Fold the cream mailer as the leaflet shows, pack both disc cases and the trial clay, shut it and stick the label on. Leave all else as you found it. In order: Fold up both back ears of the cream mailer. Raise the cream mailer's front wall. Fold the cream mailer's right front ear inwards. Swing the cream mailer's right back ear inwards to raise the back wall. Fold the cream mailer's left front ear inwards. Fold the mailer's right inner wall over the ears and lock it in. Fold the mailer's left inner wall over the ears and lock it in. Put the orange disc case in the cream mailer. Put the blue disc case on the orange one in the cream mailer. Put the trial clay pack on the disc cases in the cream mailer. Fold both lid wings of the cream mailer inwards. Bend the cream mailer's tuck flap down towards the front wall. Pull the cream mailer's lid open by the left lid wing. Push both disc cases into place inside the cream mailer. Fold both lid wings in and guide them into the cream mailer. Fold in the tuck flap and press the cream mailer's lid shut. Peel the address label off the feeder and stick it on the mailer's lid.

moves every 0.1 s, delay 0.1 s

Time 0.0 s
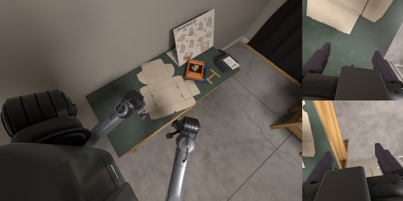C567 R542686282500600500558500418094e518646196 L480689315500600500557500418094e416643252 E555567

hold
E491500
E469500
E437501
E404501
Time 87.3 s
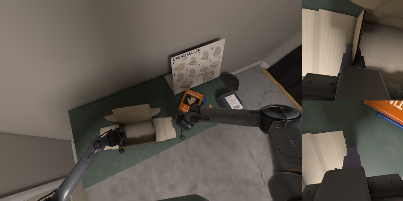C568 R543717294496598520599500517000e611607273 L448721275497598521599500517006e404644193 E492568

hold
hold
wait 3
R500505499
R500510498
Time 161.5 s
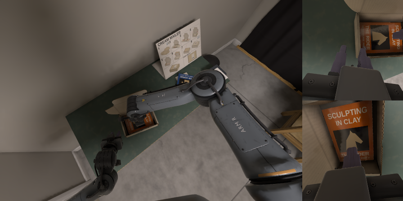C568 R485694293493599510535512407000e554584294 L451682269490582556599500516028e400636179 E492568

R543483487490503504500
R546481488491502504500
R547482489492502503500
R547482491494501502500
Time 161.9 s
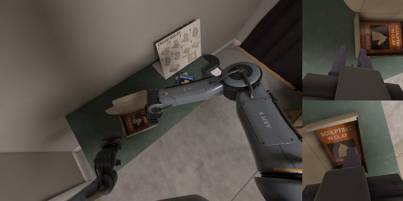C568 R504686288488599497531501405000e579578296 L451682269491582556599500516028e400636179 E492568

R548483492496501501500
R548483494
R548483495500500500500
R548482497502499499500
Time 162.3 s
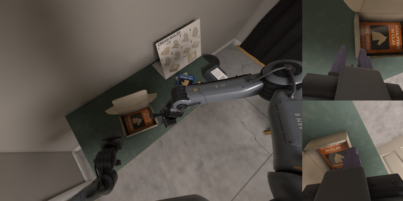C568 R525678285486599493529497404000e602572290 L451682269491582556599500516028e400636179 E492568

R549483498504499498500e543481478
R550484500505498497500
R550483501506498497500
R549483502508498496500
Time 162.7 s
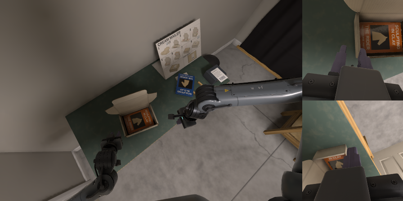C568 R545671284488599498531502405000e617566281 L451682269491582556599500516028e400636179 E492568

R548484502509497496500e542499459
R541486503508498496500e535503460
R532490502506499497500e525501468
R517494502504499498500
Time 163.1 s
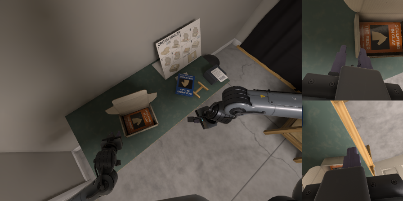C568 R565664285493599510535512407000e635564264 L451682269491582556599500516028e400636179 E492568

hold
hold
hold
hold
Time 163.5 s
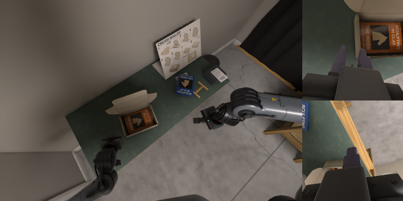C568 R569663285495599513536514408000e638564259 L451682269491582556599500516028e400636179 E492568

R498501501
R491502502500501503500
R481502504500502506500
R471503506500503508500e493508510
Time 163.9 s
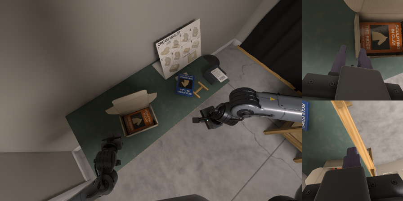C568 R567663286492599513534515407000e637565261 L451682269491582556599500516028e400636179 E492568

R461503508500504511500e492512512
R451503508500505514500e489514514
R442501508500506517500e488519514
R434499507498507520500e486523514
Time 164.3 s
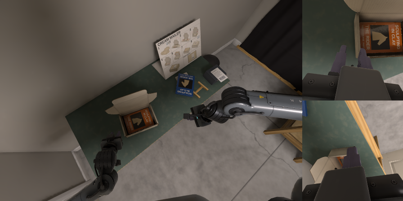C568 R551664289478597514526520406000e634569265 L451682269491582556599500516028e400636179 E492568

R428495505497508523500e484526513
R424489505496510525500e483528512
R423484504494511526500e482532510
R425478504492512527500e482536506
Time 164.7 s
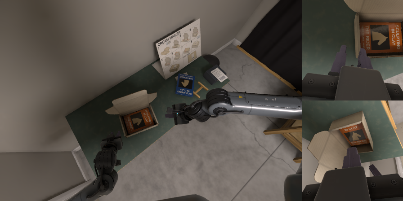C568 R520662291450585515507521402000e626580272 L451682269490582556599500516028e400636179 E492568

R429474505491513528500e482539501
R436471508490514528500e483539498
R446469510490514526500e483537495
R456469512490513524500e485535492
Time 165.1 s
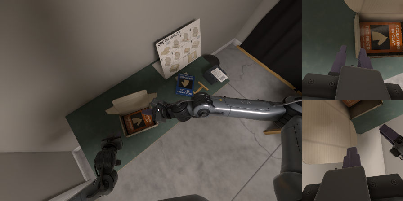C568 R489652294423561517482505402000e617596274 L451682269490582556599500516028e401636179 E492568

R466471514490513522500e487531491
R475475515491512519500e489527490
R483480513493510516500e491522490
R489486511494507512500e493516492
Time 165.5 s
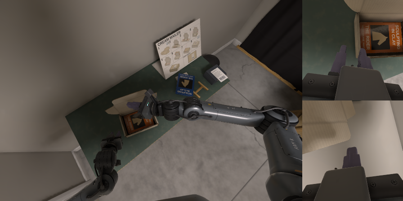C568 R471641300411537525467482408000e609612273 L450684270490582556599500517028e399638179 E492568

R494491507496505507500e495511494
R498494504499503504500
hold
R500500500500500500500
